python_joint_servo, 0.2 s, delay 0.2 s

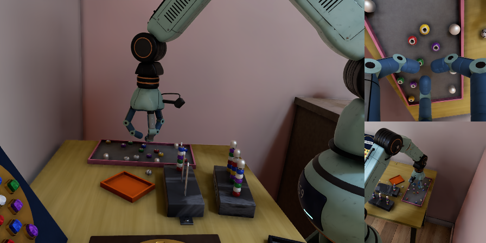R joints 11 34 99 2 40 -69, 487 -103 873, -1 0 -100, 55 83 -1, 19, tips 0 -17 133, 15 8 133, -15 9 133. Torso joints 271. Base. Camera 344 601 1150, 6 -95 -29, -99 -9 9
arm.servo_j([0.197, 0.597, 1.722, 0.037, 0.697, -1.211])
arm.gripper.move(0.019)
arm.move_thumb(0.000, -0.017, 0.133)
arm.move_index(0.015, 0.008, 0.133)
arm.move_middle(-0.015, 0.009, 0.133)
torso.move(0.271)
base.move(0.000, 0.000, 0.000)

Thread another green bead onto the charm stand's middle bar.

arm.servo_j([0.217, 0.664, 1.664, 0.043, 0.681, -1.201])
